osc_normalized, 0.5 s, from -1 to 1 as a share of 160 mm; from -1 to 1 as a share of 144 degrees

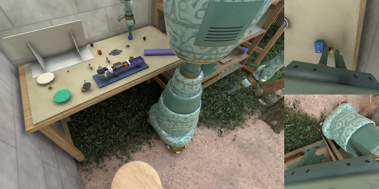R -23 -343 644, 11 44 -89, -53 78 32, 110. L 516 380 803, 0 0 -100, 98 21 0, 21. Base. Camera -665 310 1408, 64 -1 -77, -3 -100 -1

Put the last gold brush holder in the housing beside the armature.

[0.000, 0.000, 0.000, 0.000, 0.000, 0.000, -1.00, 0.000, 0.000, -0.003, 0.000, 0.000, 0.000, 0.99, 0.000, 0.000, 0.000]
